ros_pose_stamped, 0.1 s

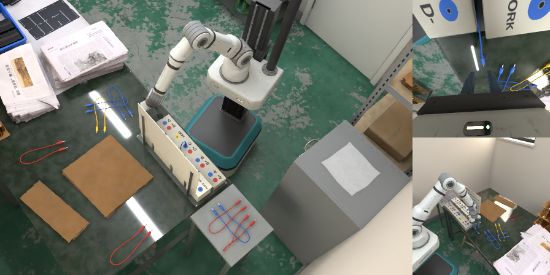R 483 -274 81, -13 -35 -93, 94 -34 0, 28. Base. Camera 1410 468 1888, -46 -19 -87, -54 84 10
pose: {position: {x: 0.4833, y: -0.2744, z: 0.0809}, orientation: {x: 0.803, y: 0.563, z: -0.160, w: 0.109}}
gripper: {position: 0.0280}
base: {forward: 0.0000, left: 0.0000, turn_left: 0.000}

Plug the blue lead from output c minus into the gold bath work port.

pose: {position: {x: 0.4864, y: -0.2856, z: 0.0534}, orientation: {x: 0.787, y: 0.578, z: -0.173, w: 0.128}}
